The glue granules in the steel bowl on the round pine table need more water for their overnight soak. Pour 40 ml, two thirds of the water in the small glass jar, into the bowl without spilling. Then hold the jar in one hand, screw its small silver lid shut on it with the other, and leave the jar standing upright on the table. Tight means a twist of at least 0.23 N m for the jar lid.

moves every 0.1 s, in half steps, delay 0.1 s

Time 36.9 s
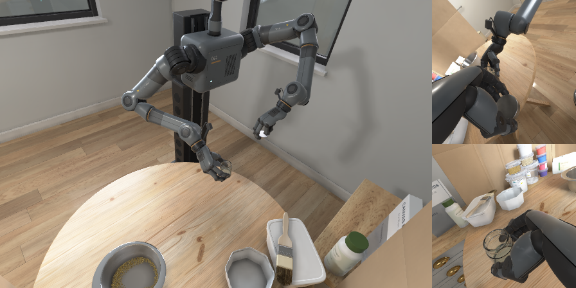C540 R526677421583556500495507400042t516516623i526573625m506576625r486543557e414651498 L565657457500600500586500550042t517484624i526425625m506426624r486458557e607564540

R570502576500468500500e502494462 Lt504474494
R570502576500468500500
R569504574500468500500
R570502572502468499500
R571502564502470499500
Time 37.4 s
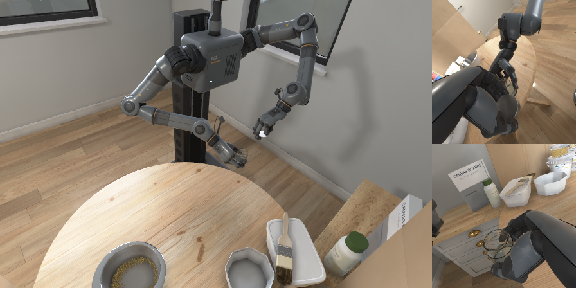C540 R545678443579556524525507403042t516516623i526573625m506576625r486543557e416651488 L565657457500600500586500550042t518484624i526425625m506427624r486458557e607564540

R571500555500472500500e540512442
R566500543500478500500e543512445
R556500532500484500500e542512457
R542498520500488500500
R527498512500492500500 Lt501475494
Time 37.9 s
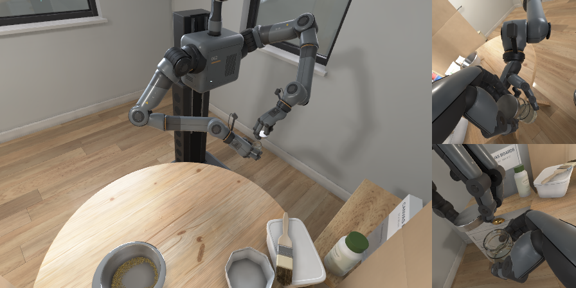C540 R561679455573556540544507410042t516516623i526573625m506576625r486543557e427655475 L565657457500600500586500550042t518484624i526425625m506427624r486458557e607564540

R511498506
hold
hold
L498506501
L498514501503500501500
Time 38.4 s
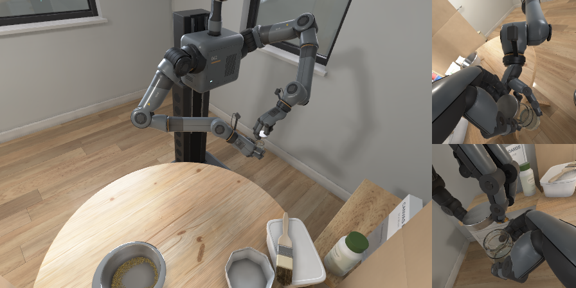C540 R564678457571556542547507412042t516516623i526573625m506576625r486543557e430656473 L565657457500600500586500550042t517484624i526425625m506426625r486458557e607564540

L498524501
L498532501502500499500
L498534501502500499500
L498530501502500499500
L498522501
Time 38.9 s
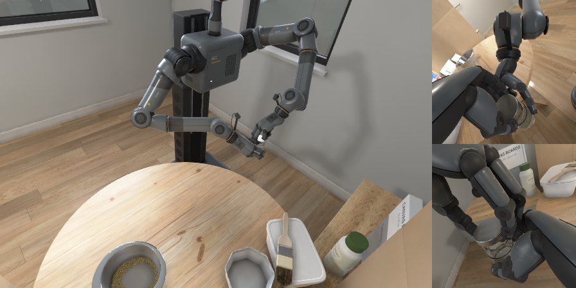C540 R565678457571556542547507412042t516516623i526573625m506576625r486543557e430656473 L565664458500600502587499550042t517484624i526425625m506426625r486458557e608568537

L498516501
L500514500
L500512500
L500508500
L500504500
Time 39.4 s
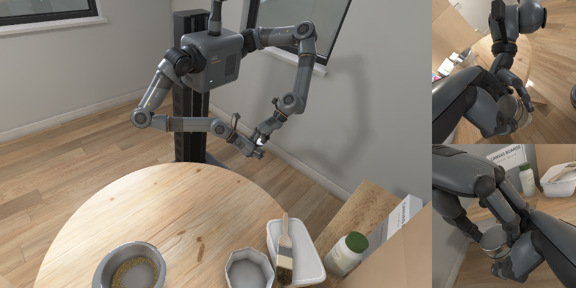C540 R564679457571556542547507412042t516516623i526573625m506576625r486543557e430656473 L565669458500600502587499550042t517484624i526425625m506426625r486458557e608571535

hold
hold
L498502501500524500500
L498502501500552500500
L497502499502574499500
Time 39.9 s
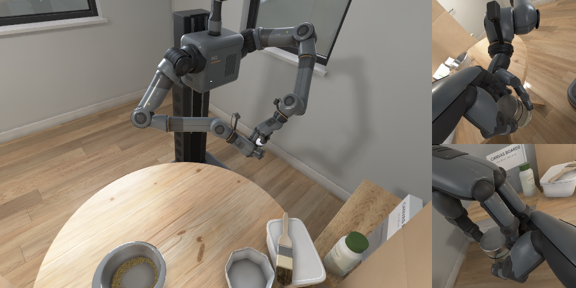C540 R564679457571556542547507412042t515516623i526573625m506576625r486543557e430656473 L565670458501600502592499539042t517484623i526425625m506427625r486458557e608573535

L497502499500588500500
L496502502500594500500
L495502504500596500500
L493504508499600498500t499474495i500514497m500510497
L493506508498600496500t497474495i500514497m500509497
